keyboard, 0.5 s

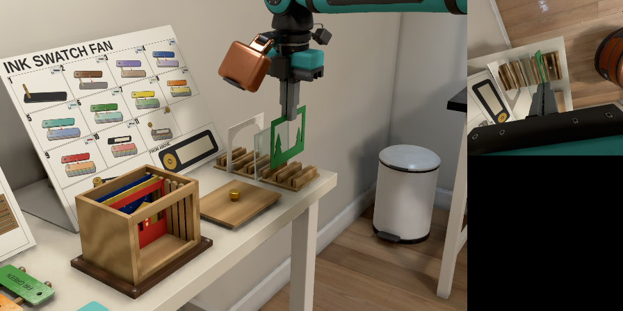R 100 313 959, 0 100 1, 80 0 -60, 1. Camera 1247, 0 38 92, 100 1 0

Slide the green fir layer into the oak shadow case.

> a36 r79 s43 x1
